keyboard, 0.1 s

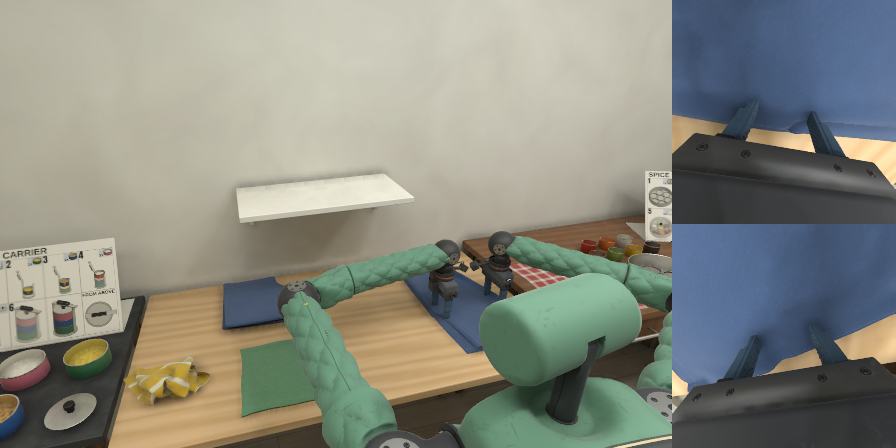R 528 828 1204, 0 100 0, -26 0 97, 69. L 332 829 1152, 0 100 0, 25 0 -97, 69. Base. Camera 850, -1 41 91, 100 2 0

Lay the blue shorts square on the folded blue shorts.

R> f2 L> f1
